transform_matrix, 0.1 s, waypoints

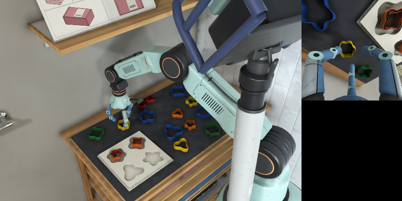R 615 106 929, -1 1 -100, -22 98 1, 58, tips 0 -37 146, 32 19 147, -32 19 147. Base. Camera -254 628 1823, 62 -49 -62, -64 -77 -3
matrix: -0.975 -0.220 -0.012 0.615 -0.220 0.975 0.006 0.106 0.010 0.008 -1.000 0.929; gripper: 0.058; thumb: 0.000 -0.037 0.146; index: 0.032 0.019 0.147; middle: -0.032 0.019 0.147
base: 0.000 0.000 0.000

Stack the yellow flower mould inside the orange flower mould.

matrix: -0.968 -0.252 -0.012 0.627 -0.252 0.968 0.001 0.095 0.012 0.004 -1.000 0.925; thumb: 0.000 -0.038 0.146; index: 0.032 0.018 0.147; middle: -0.032 0.019 0.146
base: 0.000 0.001 -0.001
